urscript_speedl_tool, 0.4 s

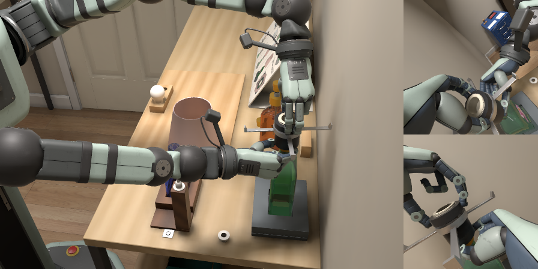R 136 558 623, 66 20 73, 74 1 -67, 14, tips 13 21 104, 13 58 105, 5 38 53, -8 36 47. L 139 494 625, 1 100 0, -4 0 100, 46, tips 12 -8 105, 20 -67 105, 5 -67 105, -8 -34 48. Base. Camera 1545, -3 64 77, 100 5 0

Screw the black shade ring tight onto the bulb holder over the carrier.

speedl(in_tool([0.000, 0.000, 0.000, 0.00, 0.00, 0.00]), a=5) # right
rq_move(255) # right
set_thumb([0.000, 0.000, 0.000]) # right
set_index([0.000, 0.000, 0.000]) # right
set_middle([0.000, 0.000, 0.000]) # right
set_ring([0.000, 0.000, 0.000]) # right
speedl(in_tool([-0.002, 0.002, 0.000, 0.00, 0.01, 0.04]), a=5) # left
rq_move(155) # left
set_thumb([-0.002, 0.005, 0.002]) # left
set_index([0.000, -0.003, 0.000]) # left
set_middle([-0.001, -0.005, 0.002]) # left
set_ring([0.000, -0.002, -0.002]) # left
set_base([0.000, 0.000, 0.000])
